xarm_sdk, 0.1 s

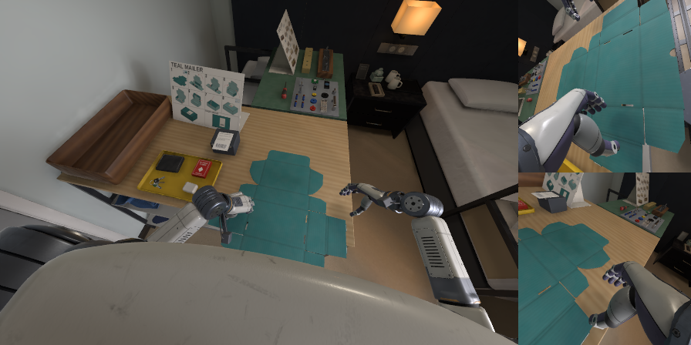R 448 -270 967, -17 35 -92, 95 32 -5, 73, tips 15 3 125, 21 90 126, 4 91 125, -12 92 122, -28 93 108. L 328 142 945, 2 26 -97, -57 80 20, 70, tips 15 -5 124, 21 -89 125, 4 -89 125, -12 -90 122, -27 -91 109. Base. Head 11 57. Camera 119 14 1601, 53 11 -84, 20 -98 0
right.set_servo_cartesian([448.1, -270.0, 967.3, -176.9, -22.5, 107.4])
right.set_gripper_position(646)
right.move_thumb(15.1, 2.6, 124.7)
right.move_index(21.2, 90.3, 125.7)
right.move_middle(4.1, 90.7, 125.2)
right.move_ring(-12.3, 91.6, 121.6)
right.move_little(-28.1, 93.2, 107.8)
left.set_servo_cartesian([328.5, 142.1, 945.0, 168.2, 9.4, -146.3])
left.set_gripper_position(615)
left.move_thumb(15.3, -4.7, 124.0)
left.move_index(20.8, -89.2, 125.2)
left.move_middle(4.2, -89.2, 125.2)
left.move_ring(-12.3, -90.0, 121.5)
left.move_little(-27.3, -90.6, 108.7)
base.move(0.0, 0.0, 0.0)
head.move(11.4, 57.4)

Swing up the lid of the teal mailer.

right.set_servo_cartesian([479.2, -267.3, 965.8, -181.8, -31.6, 106.5])
right.set_gripper_position(644)
right.move_thumb(15.2, 2.4, 124.7)
right.move_index(21.4, 90.2, 125.7)
right.move_middle(4.1, 90.1, 125.2)
right.move_ring(-12.4, 91.6, 121.6)
right.move_little(-28.1, 93.1, 108.1)
left.set_servo_cartesian([299.9, 104.0, 945.2, 168.4, 12.5, -156.2])
left.set_gripper_position(613)
left.move_thumb(15.3, -4.9, 125.0)
left.move_index(20.7, -89.6, 125.0)
left.move_middle(4.2, -89.9, 125.2)
left.move_ring(-12.3, -89.5, 121.5)
left.move_little(-27.2, -91.0, 109.0)
base.move(0.0, -0.2, 0.0)
